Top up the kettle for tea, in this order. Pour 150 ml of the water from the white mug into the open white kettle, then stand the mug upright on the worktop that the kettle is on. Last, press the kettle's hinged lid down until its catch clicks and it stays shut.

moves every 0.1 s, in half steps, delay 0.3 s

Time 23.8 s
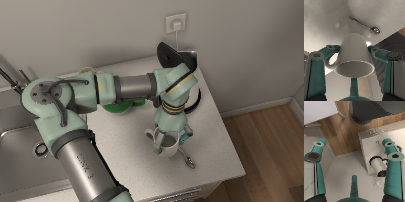C559 R583578278500600500416500554142t500418647i571541647m429541647e633547237 L492663316487596475599512494072t500544646i539477646m464478646e437589304

L445546486
L462538491
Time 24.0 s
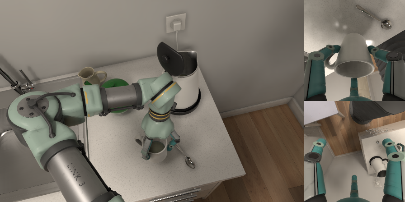C559 R583578278500600500416500554142t500418647i571541647m429541647e633547236 L486668314487596474599512494072t500544646i539477646m464478646e434591301

L475528493
L486520496
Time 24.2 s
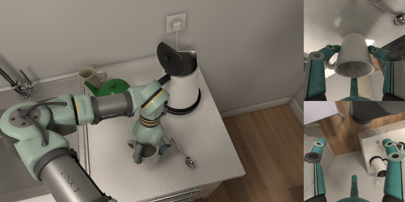C559 R583578278500600500416500554142t500418647i571541647m429541647e633547236 L478674312487596474599511494072t500544646i539477646m464478646e428594295

L492510496
L499506496t501482496i474513492m523511493
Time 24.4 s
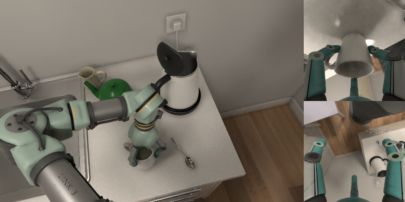C559 R583578278500600500416500555142t500418647i571541647m429541647e633547236 L476677312487596474599511494072t500544646i539477646m464478646e427595294

Lt500494499i491505499m508504499
Lt500501500i501500500m499500500
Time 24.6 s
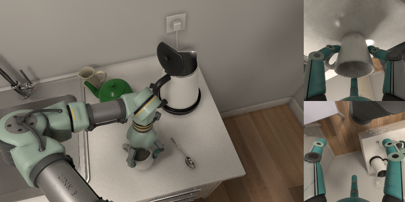C559 R583578278500600500416500555142t500418647i571541647m429541647e633547236 L475679312487596474599512494072t500544646i539477646m464478646e426596294

Lt500502500i501499500m498499500
Lt500503500i502499500m498499500
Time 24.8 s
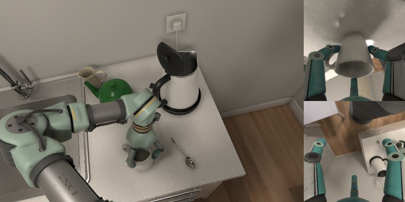C559 R583578278500600500416500555142t500418647i571541647m429541647e633547236 L475679312487596474599512494073t500544646i540477646m463478646e426596294

Lt500504500i503498500m497498500
L499496498t500507500i506497500m493496500
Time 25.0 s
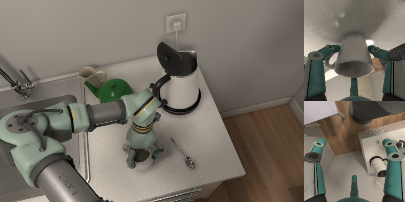C559 R583578277500600500416500555142t500418647i571541647m429541647e633547236 L475679312487596474599512494076t500546646i541476647m461477646e426596294

Lt500505500i504498500m493496500
Lm496498500
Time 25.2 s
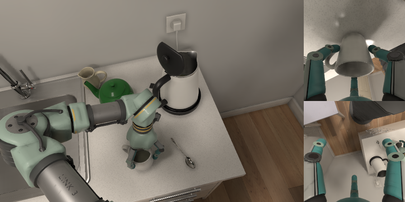C559 R583578277500600500416500554142t500418647i571541647m429541647e633547237 L475679312487596474599512494080t500548646i542475647m460476647e426596294

hold
hold
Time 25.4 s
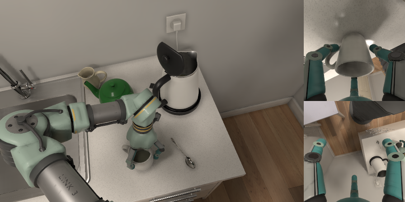C559 R583578278500600500416500555142t500418647i571541647m429541647e633547237 L475679312487596474599512494086t500552646i545474647m457474647e426596294

hold
hold
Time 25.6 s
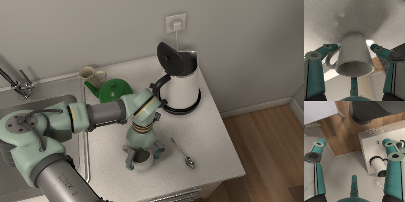C559 R583578278500600500416500555142t500418647i571541647m429541647e633547237 L475679312487596474599512494090t500553646i546474647m454473647e426596294

hold
L501498497
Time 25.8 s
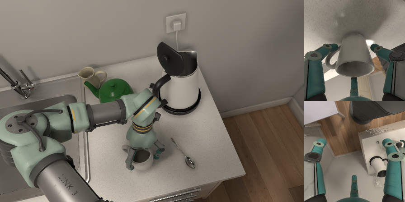C559 R583578278500600500416500555142t500418647i571541647m429541647e633547237 L475679312487596474599512494090t500553646i546474647m454473647e426596294

hold
L502496499
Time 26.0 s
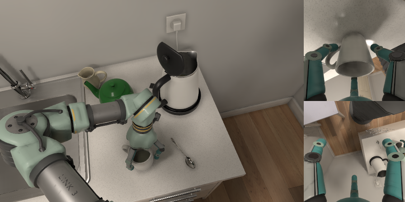C559 R583578278500600500416500555142t500418647i571541647m429541647e633547237 L475679312487596474599512494090t500553646i546474647m454473647e426596294

hold
L501496497
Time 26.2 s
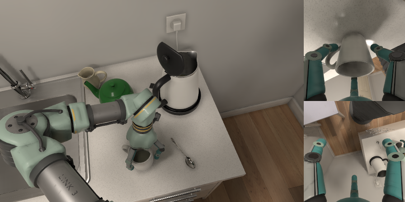C559 R583578278500600500416500555142t500418647i571541647m429541647e633547237 L475679312487596474599512494090t500553646i546474647m454473647e426596294

hold
Lt500502500i502499500m498500500
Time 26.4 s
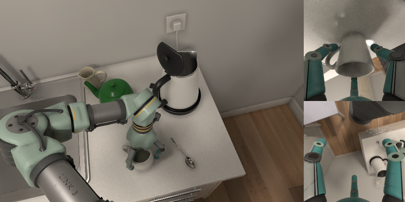C559 R583578278500600500416500555142t500418647i571541647m429541647e633547237 L475679312487596474599512494090t500553646i546474647m454473647e427596294

L499494498
L499488498t500504500i503498500m497498500
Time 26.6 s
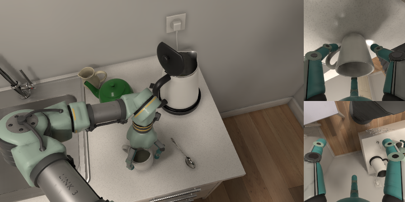C559 R583578278500600500416500555142t500418647i571541647m429541647e633547237 L475679312487596474599512494090t500553646i546474647m454473647e427596294

L499476498m497498500
L501464497t500503500i503498500m497498500
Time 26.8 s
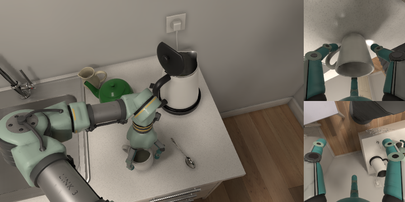C559 R583578278500600500416500555142t500418647i571541647m429541647e633547237 L475679312487596474599512494092t500554646i547473647m453473647e427596294

L504446499502502499500t500503500i503498500m497498500
L506430505504502499500
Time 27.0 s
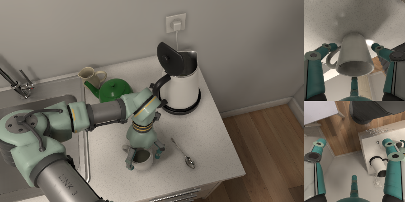C559 R583578278500600500416500555142t500418647i571541647m429541647e633547237 L475678312487596474599512494096t500556646i548472647m451472647e426596294

L513412515508504498500
L519400526511506496500
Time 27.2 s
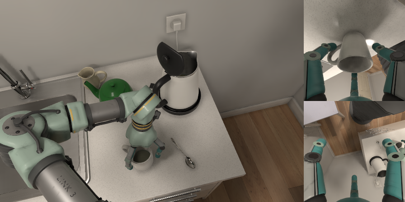C559 R583578278500600500416500555142t500418647i571541647m429541647e633547237 L475675312487596474599512494099t500557646i550471647m450471647e426596293

L527390538515510495500
L535384550519510494500
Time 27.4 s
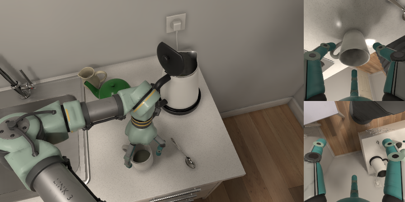C559 R583578278500600500416500554142t500418647i571541647m429541647e633547237 L476668314488596476599511493102t500559646i551470647m449470647e424595292

L540382559522512491500
L543380564526514490500
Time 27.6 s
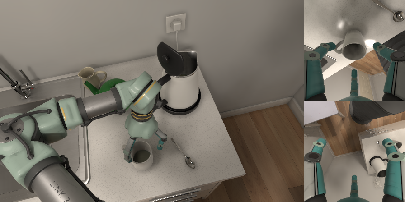C559 R583578277500600500416500554142t500418647i571541647m429541647e633547237 L478659317489597481599510491102t500559646i551470647m449470647e425594292

L545382563526514490500
L548382565527514492500
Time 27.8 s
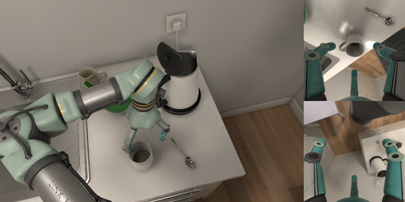C559 R583578278500600500416500555142t500418647i571541647m429541647e633547237 L481649322490599487599508488102t500559646i551470647m449470647e426591294

L548386567527514492500
L552388572527516492500
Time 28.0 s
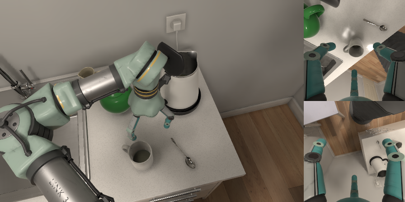C559 R583578278500600500416500555142t500418647i571541647m429541647e633547237 L484641327493600493599506485102t500559646i551470647m449470647e427590294

L556400577525514492500
L562412583523514493500
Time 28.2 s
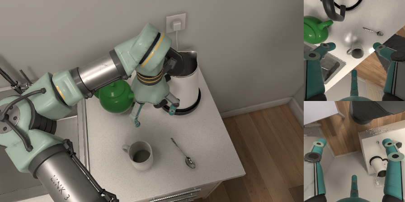C559 R583578278500600500416500555142t500418647i571541647m429541647e633547237 L489629334496600503598505481102t500559646i551470647m449470647e431584298

L566434588521512493500
L569452592518510496500
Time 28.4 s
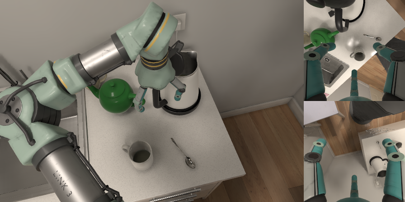C559 R583578278500600500416500555142t500418647i571541647m429541647e633547237 L492622339498600509597504477102t500559646i551470647m449470647e433582300

L565476586514506498500e573468540
L560492578512504498500
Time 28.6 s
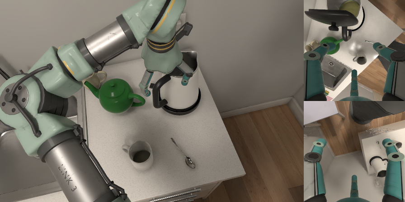C559 R583578278500600500416500555142t500418647i571541647m429541647e633547237 L499614349501599517596503473102t500559646i551470647m449470647e441576304

L548506560
L537512545508500500500
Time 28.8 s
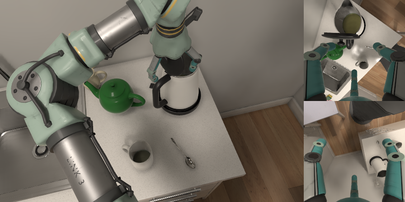C559 R583578278500600500416500555142t500418647i571541647m429541647e633547237 L505611358502598521596504471102t500559646i551470647m449470647e447573308

L524510528
L513508515
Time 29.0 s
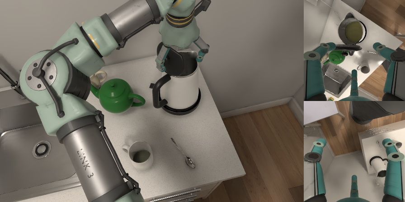C559 R584578278500600500416500555142t500418647i571541647m429541647e633547237 L509611364503597523595504470102t500559646i551470647m449470647e452571310

hold
hold
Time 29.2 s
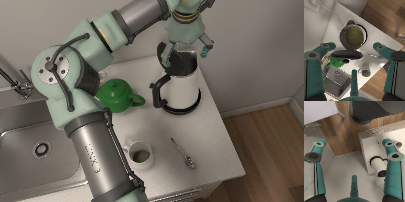C559 R583578278500600500416500555142t500418647i571541647m429541647e633547237 L512613368503597525595505471102t500559646i551470647m449470647e455571312

hold
L504498501
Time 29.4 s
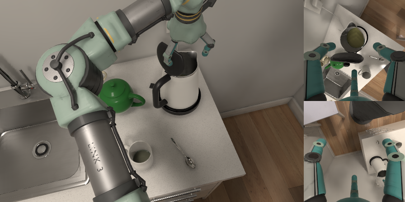C559 R583578278500600500416500555142t500418647i571541647m429541647e633547237 L512613369503597525596505471102t500559646i551470647m449470647e456572312

L510498505
L519500513
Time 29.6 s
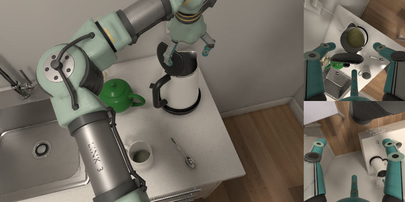C559 R583578278500600500416500554142t500418647i571541647m429541647e633547237 L513613369503597525596505471102t500559646i551470647m449470647e456572312

L527500519
L533502523
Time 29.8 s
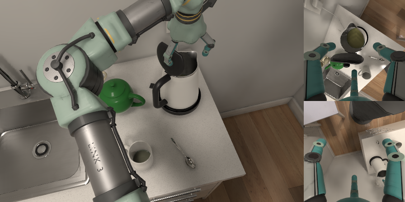C559 R583578277500600500416500554142t500418647i571541647m429541647e633547237 L513614369503597526596505471102t500559646i551470647m449470647e456572313

L536502527
L539506532
